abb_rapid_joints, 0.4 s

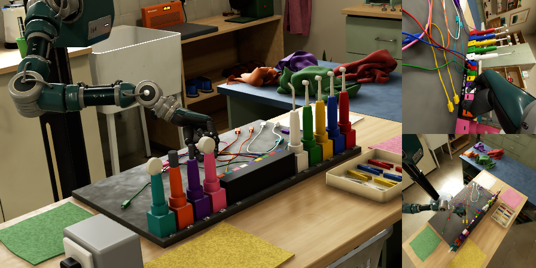R joints 25 54 -35 94 35 -39 -20, 621 -323 95, 43 -40 -81, 74 67 6, 11, tips 15 28 124, 15 65 125, 6 43 74, -10 40 66, -21 39 60. Torso joints 779. Base. Camera 1291 -1703 710, -42 84 -34, 91 41 -8
MoveAbsJ [25.3,53.6,-34.7,94.0,35.5,-39.2,-19.7], vmax, fine, tool0;
g_MoveTo 10.7;
Set_thumb [15.2,28.4,124.3];
Set_index [15.0,64.8,125.5];
Set_middle [6.1,43.4,74.1];
Set_ring [-9.8,40.3,65.8];
Set_little [-21.5,39.5,59.6];
Set_torso [779.2];
Set_base [0.0,0.0,0.0];

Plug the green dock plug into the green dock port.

MoveAbsJ [10.4,61.0,-23.9,101.6,24.3,-44.3,-0.6], vmax, fine, tool0;
g_MoveTo 10.8;
Set_thumb [15.3,28.3,124.3];
Set_index [14.8,65.0,125.5];
Set_middle [6.0,43.4,74.1];
Set_little [-21.3,39.5,59.7];
Set_base [0.1,0.1,0.0];
